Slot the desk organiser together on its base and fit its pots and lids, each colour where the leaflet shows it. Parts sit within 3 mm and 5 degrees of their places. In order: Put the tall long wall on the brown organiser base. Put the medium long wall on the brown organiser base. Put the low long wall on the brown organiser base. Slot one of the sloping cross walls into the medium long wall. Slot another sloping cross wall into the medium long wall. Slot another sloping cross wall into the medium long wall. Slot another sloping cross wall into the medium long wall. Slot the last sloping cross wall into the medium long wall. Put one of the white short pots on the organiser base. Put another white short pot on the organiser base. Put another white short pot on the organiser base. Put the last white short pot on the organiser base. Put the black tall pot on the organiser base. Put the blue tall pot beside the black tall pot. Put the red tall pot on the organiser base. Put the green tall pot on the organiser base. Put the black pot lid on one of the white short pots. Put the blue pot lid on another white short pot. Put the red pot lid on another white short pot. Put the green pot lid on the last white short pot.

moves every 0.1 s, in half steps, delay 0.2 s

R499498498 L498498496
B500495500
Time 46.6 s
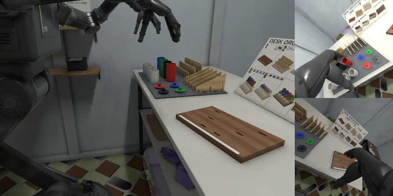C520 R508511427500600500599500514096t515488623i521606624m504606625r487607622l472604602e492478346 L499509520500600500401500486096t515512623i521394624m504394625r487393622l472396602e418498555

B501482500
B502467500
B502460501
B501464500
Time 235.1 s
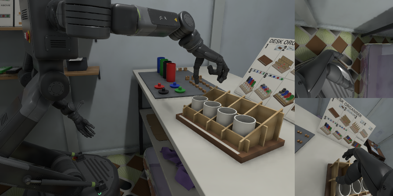C520 R553547431507599510599492506068t515505624i524588625m506588625r490540566l479539559e467495371 L405670555581548468522423440096t515512623i521394624m504394625r487393622l472396602e337568520

R475490640498476501500
R476490642497474499500
R475490640497476499500
R476490642497476499500e577480579
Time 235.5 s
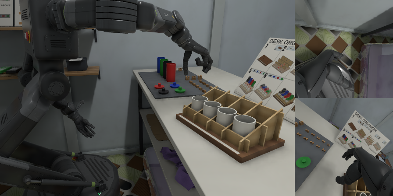C520 R548546460506599509597492523068t515505624i524588625m506588625r490540566l479539559e481493380 L405670555581548468522423440096t515512623i521394624m504394625r487393622l472396602e336568520

R475490640497476499500
R476488642497476499500
R473490641497476499500
R475490640497476499500
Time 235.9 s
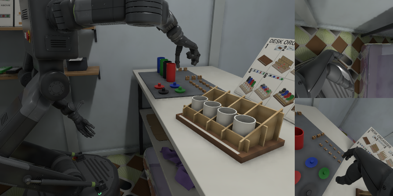C520 R543544488505600508591492540068t515505624i524588625m506588625r490540566l479539559e497489396 L405670555581548468522423440096t515512623i521394624m504394625r487393622l472396602e336568520

R475490640497476499500e545482616
R476488642499476498500
R475488640499476498500
R474490639497476499500
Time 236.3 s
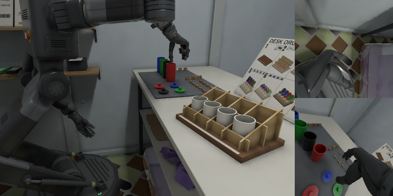C520 R538542517504600506583493555068t515505624i524588625m506588625r490540566l479539559e508487419 L406670555581548468522423440096t515512623i521394624m504394625r487393622l472396602e336568520

R475490640497476499500e507492624
R474494639499476498500e497494622
R476504631499478498500e489500617
R483530589499484498500
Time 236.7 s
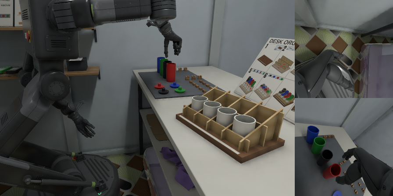C520 R533540546504600505573494568068t515505624i524588625m506588625r490540566l479539559e512485444 L406670555581548468522423440096t515512623i521394624m504394625r487393622l472396602e336568520

R492552541
R501544506
hold
hold
